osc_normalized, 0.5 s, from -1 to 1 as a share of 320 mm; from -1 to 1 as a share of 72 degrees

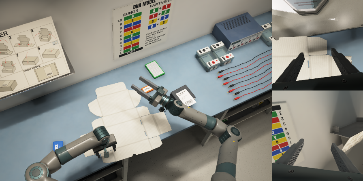R 797 -109 273, 79 61 12, -61 73 32, 84. L 536 154 55, 0 -7 -100, -10 99 -7, 83. Base. Camera -51 261 1685, 48 -21 -85, -32 -94 5

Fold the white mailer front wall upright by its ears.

[-0.230, -0.060, -0.135, -0.063, 0.522, -0.019, -0.32, 0.001, -0.003, -0.003, -0.001, 0.001, -0.010, -0.30, 0.000, 0.000, 0.000]
